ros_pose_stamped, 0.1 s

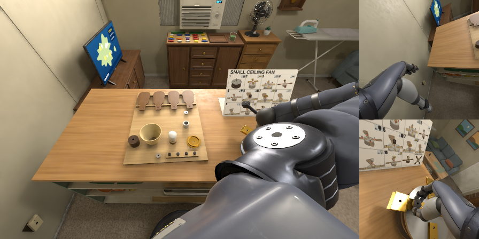R 154 -596 146, 0 0 -100, -14 -99 0, 20, tips 16 28 124, 24 63 126, 6 62 125, -10 43 56, -22 42 51. L 379 332 432, 0 0 -100, -100 0 0, 96, tips 15 12 123, 21 -106 124, 4 -106 125, -13 -107 122, -28 -104 102. Base. Head -40 50. Camera 108 -49 715, 49 -41 -77, -64 -77 0
right_pose: {position: {x: 0.1537, y: -0.5957, z: 0.1460}, orientation: {x: -0.998, y: 0.068, z: -0.002, w: 0.001}}
right_gripper: {position: 0.0199}
right_thumb: {thumb_x: 0.0155, thumb_y: 0.0279, thumb_z: 0.1244}
right_index: {index_x: 0.0236, index_y: 0.0632, index_z: 0.1255}
right_middle: {middle_x: 0.0058, middle_y: 0.0625, middle_z: 0.1252}
right_ring: {ring_x: -0.0099, ring_y: 0.0430, ring_z: 0.0559}
right_little: {little_x: -0.0217, little_y: 0.0416, little_z: 0.0509}
left_pose: {position: {x: 0.3793, y: 0.3317, z: 0.4323}, orientation: {x: -0.707, y: 0.707, z: 0.000, w: 0.000}}
left_gripper: {position: 0.0960}
left_thumb: {thumb_x: 0.0150, thumb_y: 0.0120, thumb_z: 0.1231}
left_index: {index_x: 0.0211, index_y: -0.1057, index_z: 0.1242}
left_middle: {middle_x: 0.0040, middle_y: -0.1062, middle_z: 0.1253}
left_ring: {ring_x: -0.0125, ring_y: -0.1069, ring_z: 0.1215}
left_little: {little_x: -0.0281, little_y: -0.1044, little_z: 0.1022}
base: {forward: 0.0000, left: 0.0000, turn_left: 0.000}
head: {pan: -0.695, tilt: 0.880}

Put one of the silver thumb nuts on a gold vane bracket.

right_pose: {position: {x: 0.1537, y: -0.5957, z: 0.1440}, orientation: {x: -0.998, y: 0.068, z: -0.002, w: 0.001}}
right_gripper: {position: 0.0044}
right_thumb: {thumb_x: 0.0165, thumb_y: 0.0429, thumb_z: 0.1204}
right_index: {index_x: 0.0225, index_y: 0.0557, index_z: 0.1234}
right_middle: {middle_x: 0.0057, middle_y: 0.0567, middle_z: 0.1231}
right_ring: {ring_x: -0.0100, ring_y: 0.0433, ring_z: 0.0557}
right_little: {little_x: -0.0214, little_y: 0.0416, little_z: 0.0509}
left_pose: {position: {x: 0.3796, y: 0.3316, z: 0.4322}, orientation: {x: -0.707, y: 0.707, z: 0.000, w: 0.000}}
base: {forward: -0.0001, left: 0.0000, turn_left: 0.000}
head: {pan: -0.694, tilt: 0.880}
